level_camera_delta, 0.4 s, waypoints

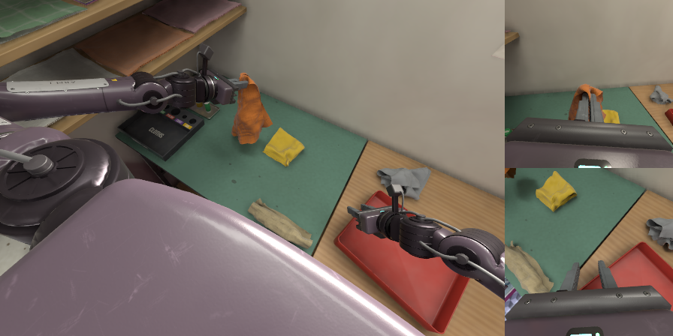R 325 604 207, -10 82 56, 98 0 18, 35. L -31 404 537, 67 38 64, 69 0 -73, 2. Base. Head 35 59. Camera 743, 0 86 51, 100 0 0

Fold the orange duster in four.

R500500500 L501500499500500500501 B500500500
